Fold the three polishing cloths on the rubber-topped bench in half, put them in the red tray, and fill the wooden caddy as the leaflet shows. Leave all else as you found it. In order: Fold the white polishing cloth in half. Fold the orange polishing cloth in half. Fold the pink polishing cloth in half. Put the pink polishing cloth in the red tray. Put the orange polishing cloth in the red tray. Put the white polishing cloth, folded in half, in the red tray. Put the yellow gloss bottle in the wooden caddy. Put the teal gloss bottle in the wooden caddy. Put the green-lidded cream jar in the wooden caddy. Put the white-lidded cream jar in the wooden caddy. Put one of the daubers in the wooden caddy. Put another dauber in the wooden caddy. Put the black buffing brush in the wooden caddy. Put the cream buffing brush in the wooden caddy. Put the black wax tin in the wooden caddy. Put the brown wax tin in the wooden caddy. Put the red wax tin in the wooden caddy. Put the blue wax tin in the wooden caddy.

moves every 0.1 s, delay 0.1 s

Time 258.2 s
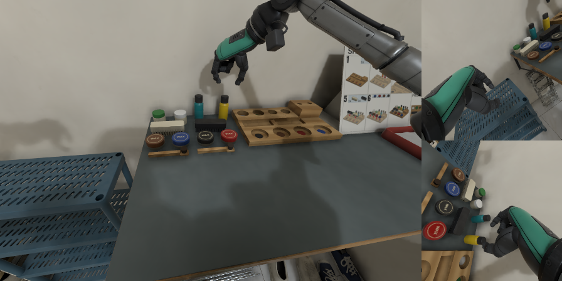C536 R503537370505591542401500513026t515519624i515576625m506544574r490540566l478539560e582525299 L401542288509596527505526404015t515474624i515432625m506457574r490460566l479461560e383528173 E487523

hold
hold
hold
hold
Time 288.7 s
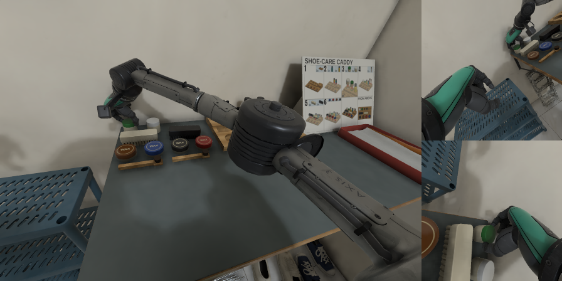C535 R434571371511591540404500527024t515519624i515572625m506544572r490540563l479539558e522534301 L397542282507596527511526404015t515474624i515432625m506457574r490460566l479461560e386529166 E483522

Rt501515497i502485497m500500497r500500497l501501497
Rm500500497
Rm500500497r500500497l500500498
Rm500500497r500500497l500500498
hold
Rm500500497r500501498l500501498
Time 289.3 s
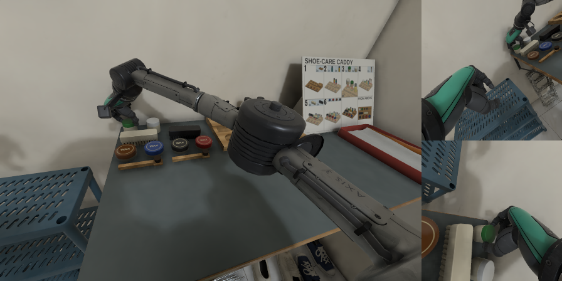C535 R434571371511591540404500527024t515520624i516572625m506544565r491540558l479540553e522534301 L397542282507596527511526404015t515474624i515432625m506457574r490460566l479461560e386529166 E483522

hold
R500498500
R500495500m500501498r499501499l500501499
R500490499
R500486499
R500483499r500501499
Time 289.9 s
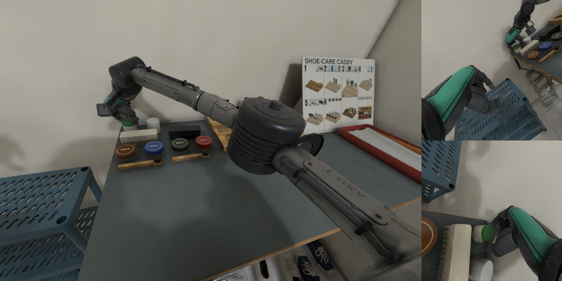C535 R434568371511591540404500527024t515520624i516572625m506545563r490541557l478541552e522533301 L397542282507596527511526404015t515474624i515432625m506457574r490460566l479461560e386529166 E483522

R501481499
R504478500
R510475501e507485502
R516477503500502500500
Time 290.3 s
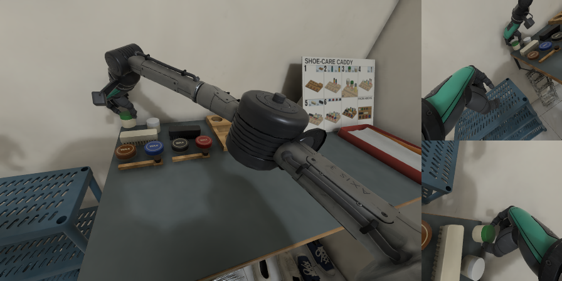C535 R434562370511591540404500527024t515520624i516572625m506545563r490542556l478541551e522530300 L397542282507596527511526404015t515474624i515432625m506457574r490460566l479461560e386529166 E483522

R520484504
R526492506500503500500
R532496508500503499500
R540497511500503499500
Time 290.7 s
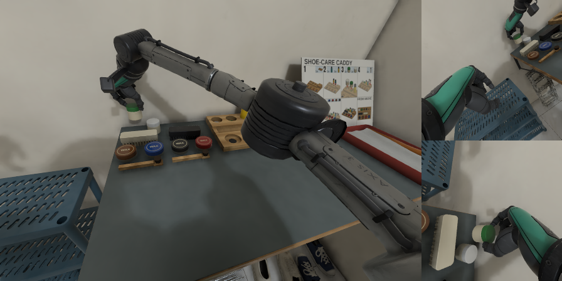C535 R442555372512591541404499529024t515520624i516572625m506545563r490542556l478541551e529527303 L397542282507596527511526404015t515474624i515432625m506457574r490460566l479461560e386529166 E483522

R546498512500503500500t502514498i501485497r500501500
R551499514499503500500e544501508
R553499515499503500500e544501505
R553499516499504500500e540502503
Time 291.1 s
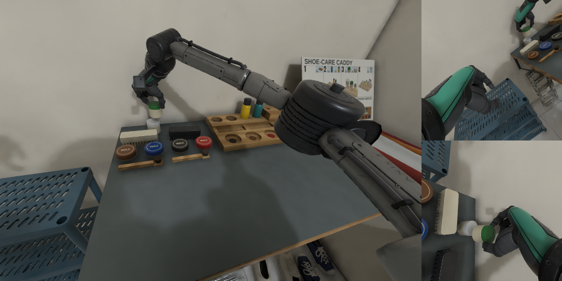C535 R462555378514590540406500534024t516519624i515572625m506545563r490543556l478541551e550527308 L397542282507596527511526404015t515474624i515432625m506457574r490460566l479461560e386529166 E483522

R552499515499504500500e539503500
R550499515500503500500e535502499
R549500515500503500500
R548501515500504499500
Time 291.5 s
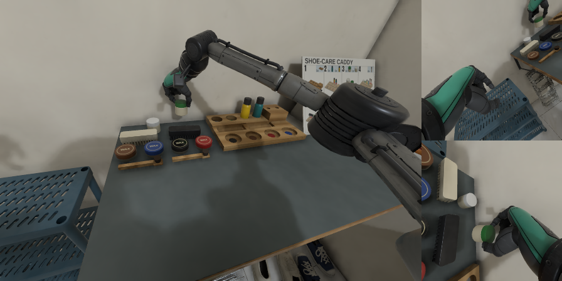C535 R483554383515590540408499538024t516519625i515572625m506545563r490543556l478541551e565528307 L397542282507596527511526404015t515474624i515432625m506457574r490460566l479461560e386529166 E483522

R549501516499504499500
R549502517499503500500
R549503517500503500500e524503494
R546504515500504500500e522503494
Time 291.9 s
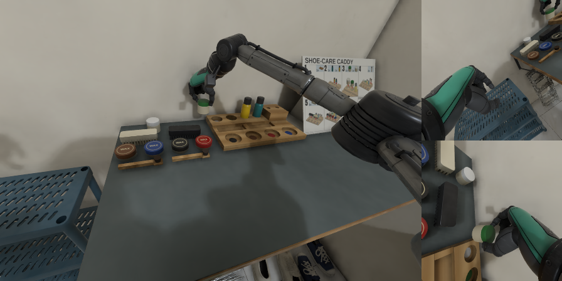C535 R502555390518591538409500542024t516519625i515572625m506545563r490543556l478541551e575531305 L397542282507596527511526404015t515474624i515432625m506457574r490460566l479461560e386529166 E483522

R541503514500504500500e518502494
R534505511500503499500e513503496
R527504509500503499500
R522506506
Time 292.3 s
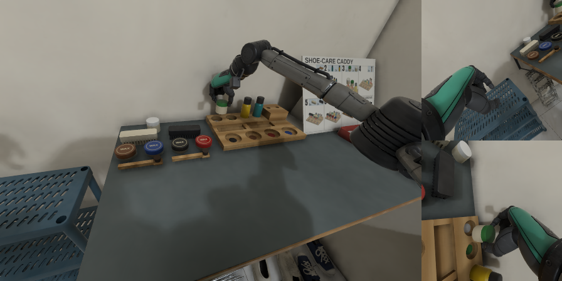C535 R518557395520590538412500547024t516519625i515572625m506545563r490543556l478541551e581531303 L397542282507596527511526404015t515474624i515432625m506457574r490460566l479461560e386529166 E483522

R518506505
R516506505500501500500
R513507504t500515497
R509508503500501500500
